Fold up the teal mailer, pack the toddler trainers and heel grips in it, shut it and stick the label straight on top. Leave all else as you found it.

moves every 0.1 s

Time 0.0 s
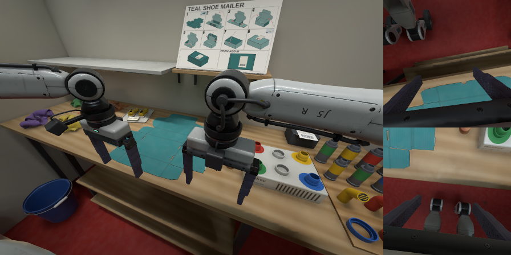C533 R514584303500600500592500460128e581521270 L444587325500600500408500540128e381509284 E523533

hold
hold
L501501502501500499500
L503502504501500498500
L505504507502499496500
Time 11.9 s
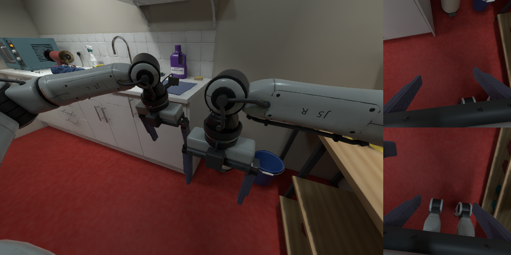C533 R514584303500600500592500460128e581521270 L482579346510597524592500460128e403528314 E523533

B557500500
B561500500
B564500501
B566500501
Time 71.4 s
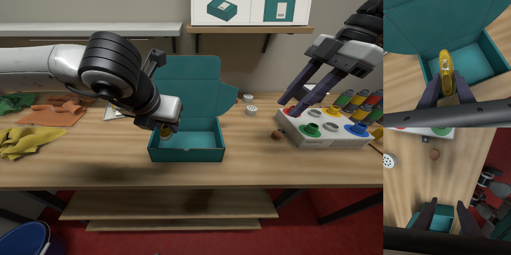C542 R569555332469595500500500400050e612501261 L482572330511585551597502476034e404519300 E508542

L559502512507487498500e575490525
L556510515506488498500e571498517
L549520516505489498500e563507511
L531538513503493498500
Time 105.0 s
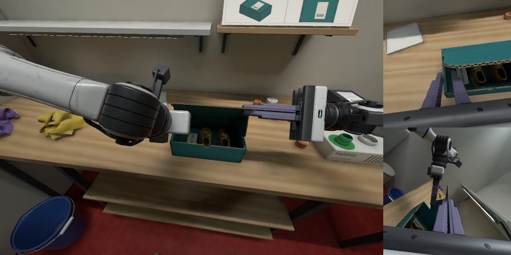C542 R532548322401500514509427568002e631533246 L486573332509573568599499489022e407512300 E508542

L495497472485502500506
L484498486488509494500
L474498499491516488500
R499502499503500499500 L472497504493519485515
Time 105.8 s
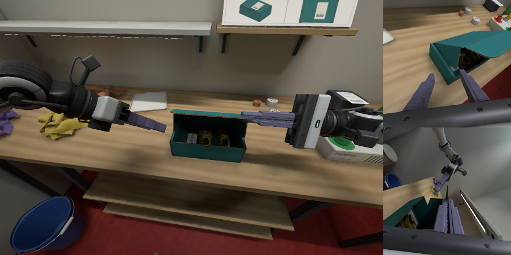C542 R532552319401500512505409542002e631535245 L473570330563567539574463443063e369532265 E508542

R500510495523499497500 L501495508511519483521
R500510497522500497500 L501495507511517485500
R500510498522500497500 L501496507510516486500
R500510498521500498500 L501496507509516486521
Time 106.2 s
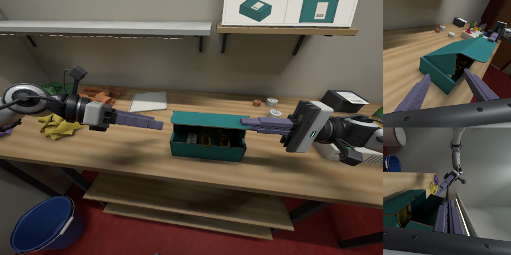C542 R532556318401500512501401511002e632539244 L473568333585545528547459422095e366537258 E508542

R500510498522500497500 L502496507509518485500
R500511499524500497500 L503495507511520483500e509515520
R500512500526500497500e499506501 L503493508512521481521e513520529
R500513501529500497500 L502493509513523478500e521526538
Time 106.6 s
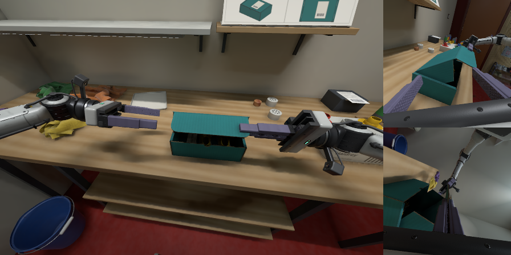C542 R532561317401500512497403475002e632542244 L473565337598517504510465407126e369543267 E508542

R500514502532500496500 L506492508514523478500
R500515505533500496500 L525496503509514486500
R501514506533500496500 L545498497503505495500
R501512506534501496500 L553499493
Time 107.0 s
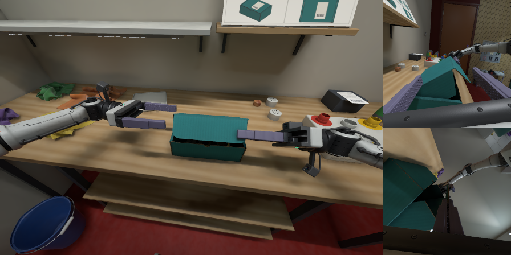C542 R532567319401500512492427432002e630547246 L487564337599500487487475404126e380552282 E508542

R501511507531501496500 L554500494e515504516
R501507505519500498500 L554500494e518503518
R500502501505500499500 L551500494e519505517
R499496495487500501500 L531504496e513504511
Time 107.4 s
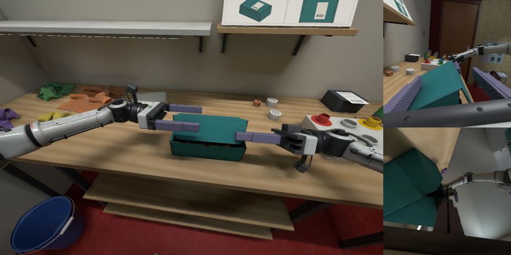C542 R532570320401500512490442419002e629550247 L509564334599500487487475404126e388555290 E508542

R499493492475500503500 L510506500
R499495494482500502500 L499504502
L499502500
hold
R500500500
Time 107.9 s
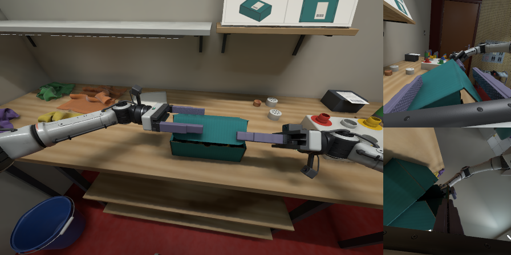C542 R532568318401500512492425434002e630548245 L510566335599500488488475404126e390556291 E508542

hold
hold
hold
L499499499
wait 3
R500500500500500500538
hold
hold
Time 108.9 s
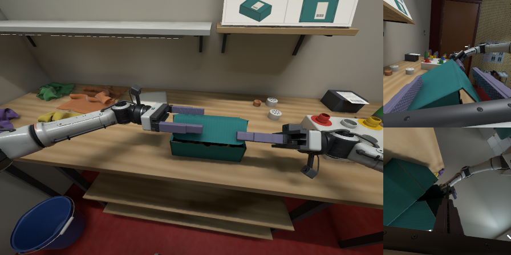C542 R532568318401500512492425434002e630548245 L510566334599500488488475404126e389555290 E508542

hold
hold
hold
hold
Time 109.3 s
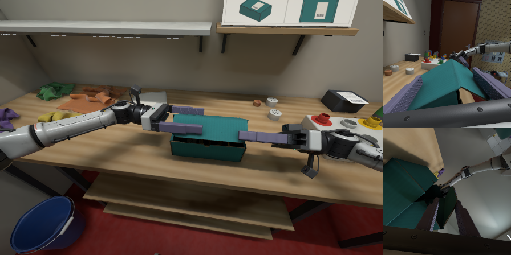C542 R532568318401500512492425434040e630548245 L510566334599500488488475404126e389555291 E508542

hold
R508500499
R521500497
R531501496e505493489
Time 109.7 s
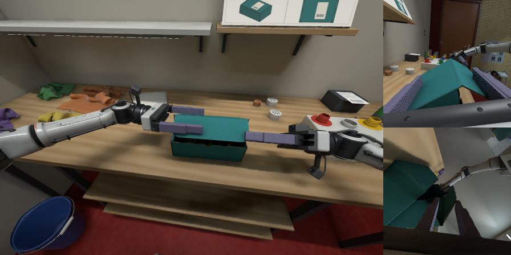C542 R538568317401500512492425434040e631547243 L510565334599500488488475404126e389555291 E508542

R533501496e505493488
R530496506502499493460
R525491523506498480500
R517490536508498471500
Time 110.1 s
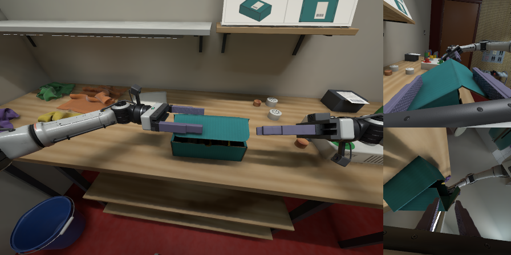C542 R549566321401513511483430430040e632542242 L510565334599500488488475404126e389555291 E508542

R509493542508498468500
R502498544509499468500
R496502545509499469500
R492504546509499469500e468464541
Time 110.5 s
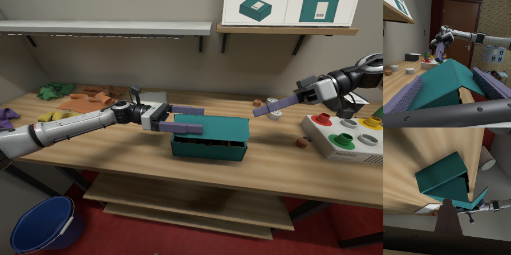C542 R551565343421560513455458421000e624529258 L510565334599500488488475404126e389555291 E508542

R491505547509499469500e461462541
R489506545509498468500
R487507542509498468500
R478510536508499475500
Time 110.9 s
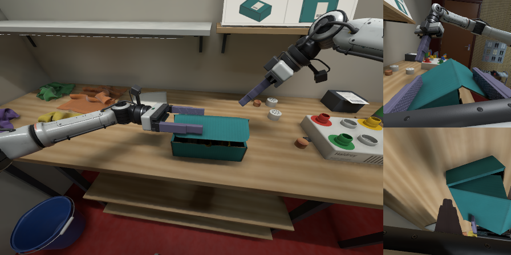C542 R546567362455587521446492416000e604515275 L510566334599500488488475404126e389555290 E508542

R463515527505500486500
R451521518502500494500
R445524511
R449529506
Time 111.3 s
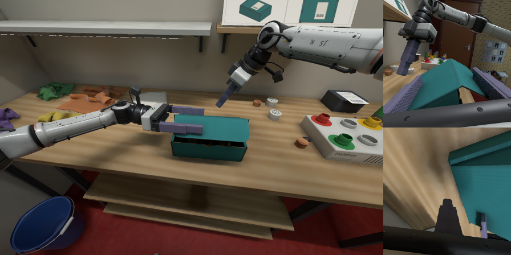C542 R525576369463590523445500416000e586514286 L510566334599500488488475404126e389555290 E508542

R459540502
R472536497e488511507
R486518492
R497503491501500500500
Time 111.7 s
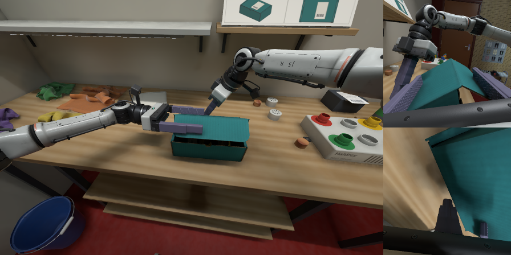C542 R515587368463590524445500416000e580518289 L510565334599500488488475404126e389555290 E508542

hold
R500500498
hold
hold
L501505507503500499491
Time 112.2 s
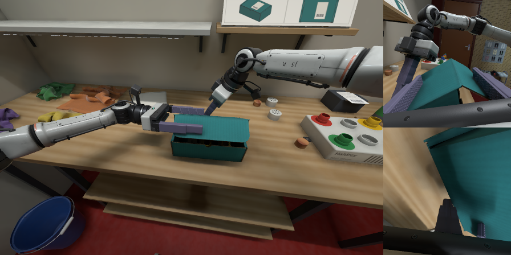C542 R515587367463590524445500416000e581517288 L510566335599500488488475404127e389555291 E508542

L502509514505500499478
L502508513506500499500
L501505510506500499465
L501503508504500500500
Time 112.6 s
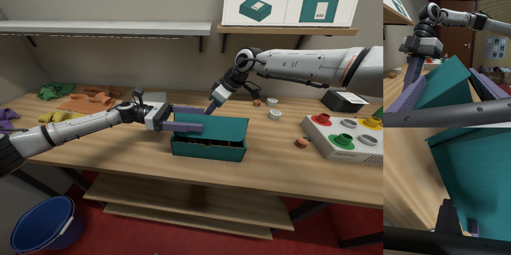C542 R515587367463590524445500416000e581517288 L510569340599500487488484402098e393558293 E508542

L501502509503499500500
hold
L501502502501500500500
L500505500505500500500
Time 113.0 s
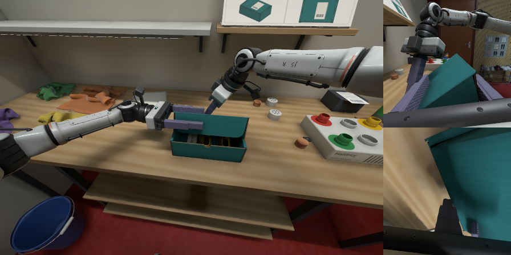C542 R515587366463590524445500416000e581517289 L510569341599500487487485402092e394558294 E508542

L500508498509499499500
L499510497511499498500
L499511496512500499500
L499511496511500499500
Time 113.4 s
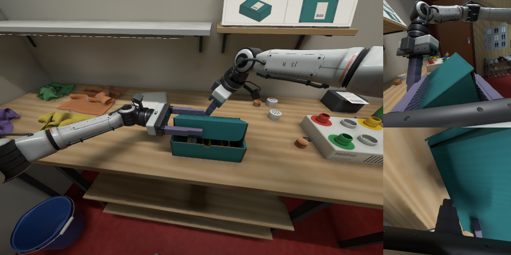C542 R515587366463590524445500416000e581517288 L510573339599500487487503401092e394561292 E508542

L499510496510500499516
L499509492504500500500
L498507487498500500535
L498505484493500501500
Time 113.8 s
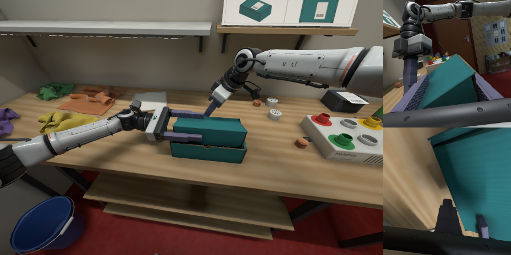C542 R515587366463590524445500416000e581517288 L510575335599500488488508401099e392563290 E508542

L498503484490500501500
L499502491
L500503497496500501500
hold
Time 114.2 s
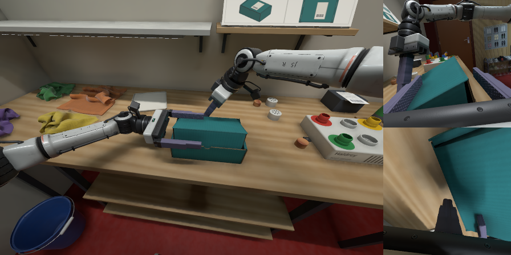C542 R515587366463590524445500416000e581518288 L509574332599500488488502401128e390562288 E508542

hold
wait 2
L509494493498500502500
R502496501 L517485486498499505500e497483504
R511477501 L513480478499499507500e491475501
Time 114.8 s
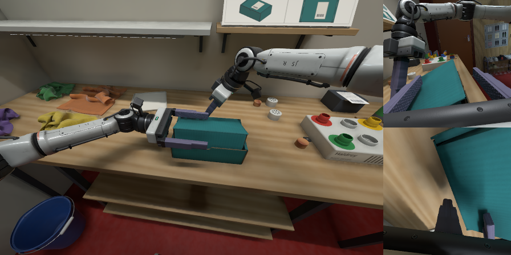C542 R515587366463590524445500416000e581517288 L513572329599503489489501401128e389559289 E508542

R522458500 L502483472501500509500
R536460491 L497487468501500509500
R546473481 L497492469500500508500
R552481475 L499505478
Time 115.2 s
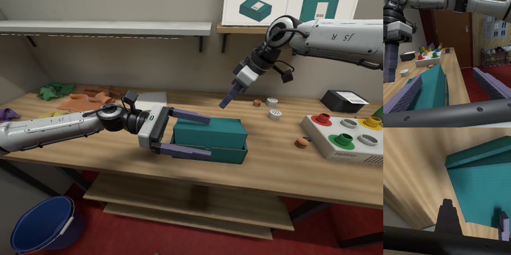C542 R532571361463590525445500416000e593511281 L513566315598517490490500401128e382548285 E508542

R552483474 L499517489500501501500
R552484474e538493467 L499523494
R552484474 L500524495
R552484474 L500525497
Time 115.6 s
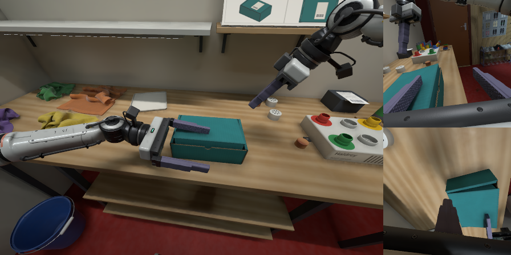C542 R555563349463590525445501416000e610508267 L513575313598517489489500401128e382552284 E508542

R548486476 L500523499
R530492485 L500515500
R510498495 L500506500500500501500
hold
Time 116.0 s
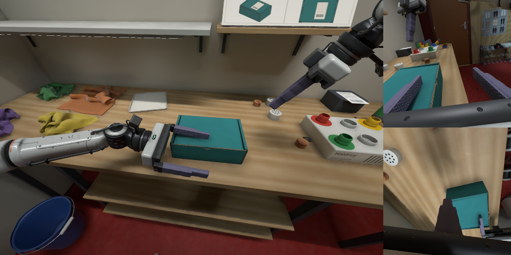C542 R566560344463590524445500416000e618509258 L513580312598517489489501401128e382555283 E508542

hold
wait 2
R500500500
L500494500
L500480500e498486502
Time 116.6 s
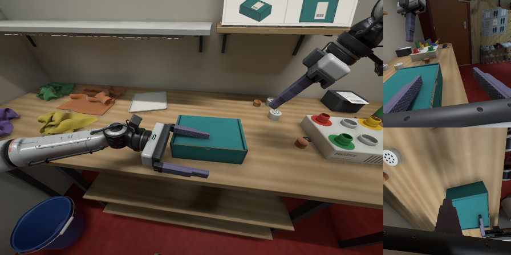C542 R566560344463590524445500416000e618509258 L513579312598517489489501401128e382555283 E508542

L496470501e495480500
L489472501
L488481501
hold
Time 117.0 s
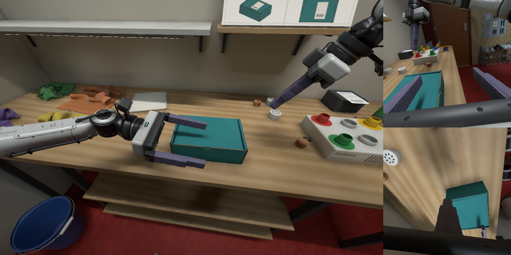C542 R566560344463590524445500416000e618509258 L510569313598518490489500401128e379548282 E508542

L499499500
hold
L500500500
B501500504
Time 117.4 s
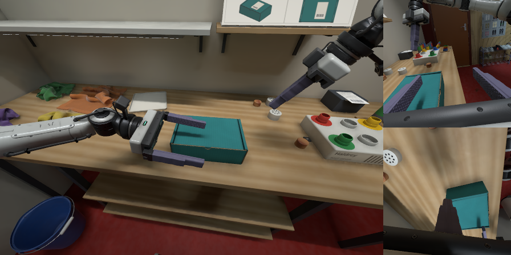C542 R566560344463590524445500416000e618509258 L509568313598518489489500401128e379548281 E508542

B503500515
B506500532
R498500501 B509500547
L498500501 B511501558
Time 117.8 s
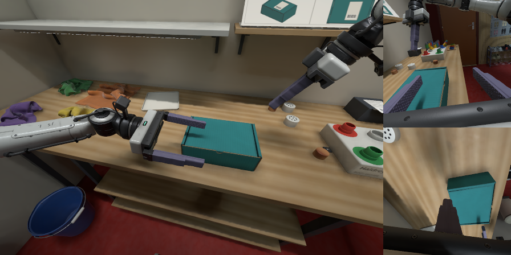C542 R566560344463590524445500416000e619509255 L509568313598518489489500401128e380548283 E508542

B512501565
L499500500 B512501568
B512501566
R500500500 B511500558
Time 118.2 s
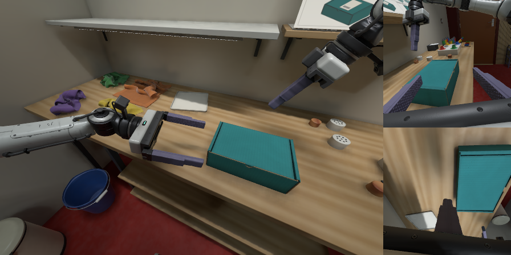C542 R566560344463590524445500416000e619509255 L509568313598518489489500401128e380548283 E508542

B508500547
B506500533
R501500499 L501500499 B503500517
hold
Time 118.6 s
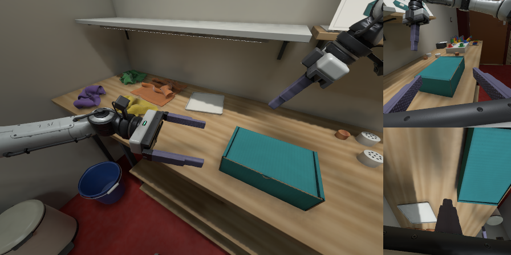C542 R566560344464590524445500416000e618509259 L509568313598517489489500401128e379548281 E508542

R502500499 L502500499
hold
hold
R504500499500500499540 L502500502500501501460
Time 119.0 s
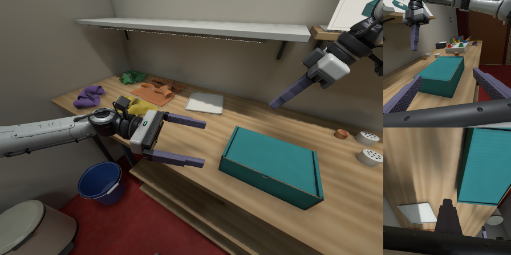C542 R566560344463590524445500416000e618509258 L509568313598518489489500401128e379548281 E508542

R524501491501502495540 L516499509501506505460
R545502484502504491540 L530499518503510509460
R555502480503504489540 L537499522504512511460
R556502479502504488524 L536500522503513511460
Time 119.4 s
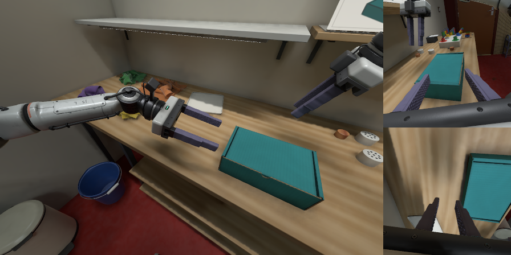C542 R582560338475593528442509419040e624510249 L520568319593529477476502403088e393544296 E508542

R555502480502504488500e514503471 L535499522503513511460
R555502481502504488500 L536499522504512511460
R555502480502504488500 L536499522504511511460
R554502480502504488500 L533500521504511510460
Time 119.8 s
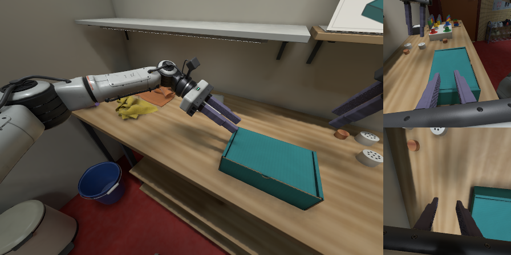C542 R610562328496594533440524424045e630514236 L537567330579547460454500411025e421537309 E508542

R553501480502504488500 L521500514503507506465
R554501480502504488500 L508500505
R554501480502504488500
R555502480502504488500
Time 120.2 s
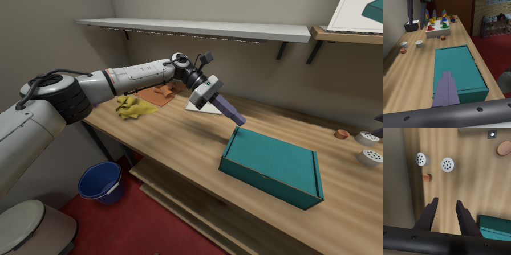C542 R634562319515592536441538428045e634521225 L541567332575550457451500413000e434535311 E508542

R556502480502504488500 L500500501
R555501481503505488500
R555501480503505487500
R555502480502504487500
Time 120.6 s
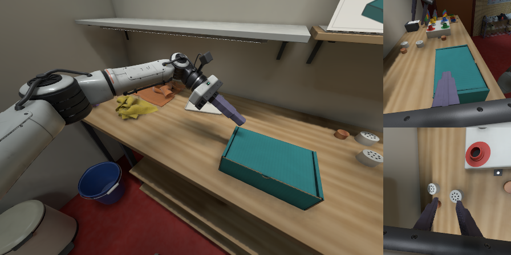C542 R658563310534586539445551434045e636531215 L541567332576550458451500413000e433535311 E508542

R555502480502504488500
R555502480503505488500
R555502480503505488500e498520485
R555502480502504488500e498520487 Le500496501
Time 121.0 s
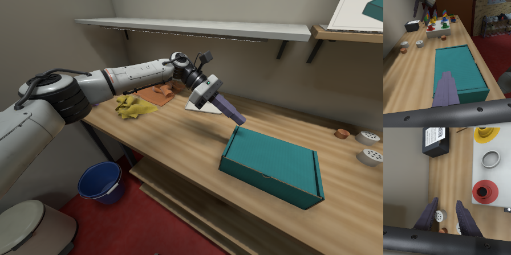C542 R683563301550577539451563439045e636538207 L541567332576550458451500413000e433534311 E508542

R556501480502504488500e497518487
R555501481503505488500e497514489
R555503480503505488500e497514490
R555502480503504487500e497512491
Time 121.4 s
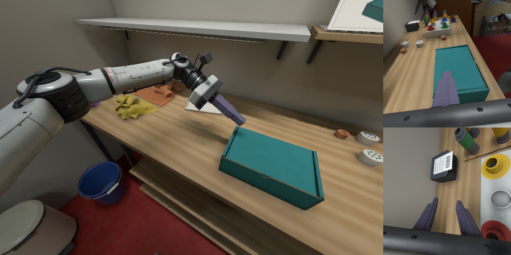C542 R707564293566565538460573445045e635546203 L541567332576550458451500413000e433533311 E508542

R555501480503504487500e498507493
R554503481503504488500e499505497
R548512488502504490500e500498500
R540521497502503492500e502488504
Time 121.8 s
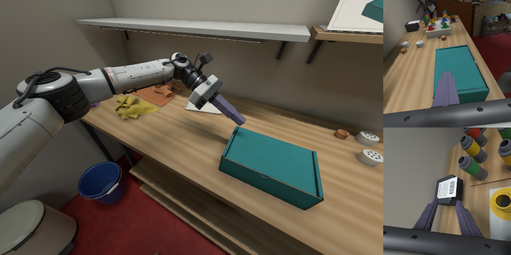C542 R730568286577552536469580449045e634548201 L541567332576550458451500413000e433533311 E508542

R523517501502502495500e502490504
R507506501
hold
hold
